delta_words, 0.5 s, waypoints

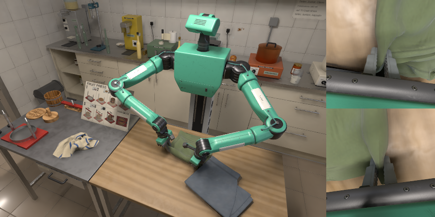R 36 960 902, 30 95 -4, -60 15 -78, 12. L 182 960 783, -11 95 28, 61 -15 78, 14. Camera 985, 0 58 82, 100 0 0

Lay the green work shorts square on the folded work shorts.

R right 10 up 59 away 12 tipaway 0 close 4 L right 8 up 58 away 11 tipaway 0 close 7
